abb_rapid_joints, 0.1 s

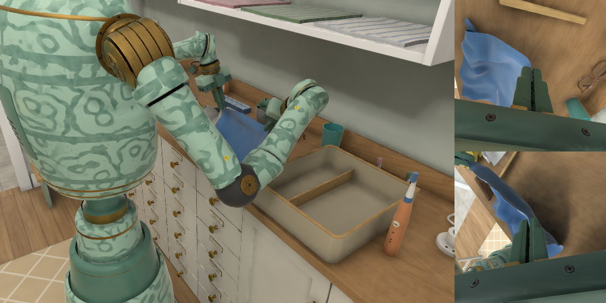R joints 25 29 -9 105 -142 113 -54, 453 -175 157, 10 72 -69, 74 -52 -42, 2. L joints 55 26 -60 111 89 -115 17, 452 64 144, 23 -20 -95, 97 4 23, 2. Torso joints 389. Base. Camera -200 -851 600, 52 70 -49, 81 -58 3
T_ROB_R: MoveAbsJ [25.0,28.8,-9.5,105.1,-141.8,113.4,-54.0], vmax, fine, tool0;
T_ROB_R: g_MoveTo 1.6;
T_ROB_L: MoveAbsJ [55.2,26.2,-60.2,110.7,88.6,-114.7,16.6], vmax, fine, tool0;
T_ROB_L: g_MoveTo 1.8;
Set_torso [388.7];
Set_base [0.0,0.0,0.0];

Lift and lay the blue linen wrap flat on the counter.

T_ROB_R: MoveAbsJ [26.2,28.2,-10.7,102.7,-143.3,113.0,-52.3], vmax, fine, tool0;
T_ROB_R: g_MoveTo 0.0;
T_ROB_L: MoveAbsJ [54.3,25.6,-60.0,109.0,85.4,-113.0,14.6], vmax, fine, tool0;
T_ROB_L: g_MoveTo 2.2;
Set_base [0.0,0.1,0.0];
